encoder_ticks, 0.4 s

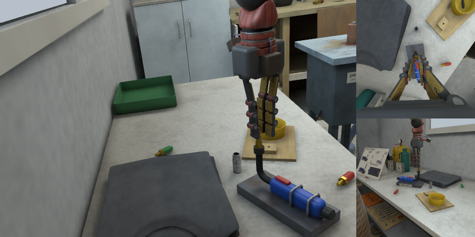R joints 5 36 11 86 0 47 -96, 685 -60 948, -1 0 -100, -100 -2 1, 16. Torso joints 250. Camera 1091 444 1264, -37 -84 -40, -89 45 -12
2108,2461,2172,3029,2044,2579,955,16,250

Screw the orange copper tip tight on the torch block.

2112,2448,2184,3036,2046,2571,365,16,250
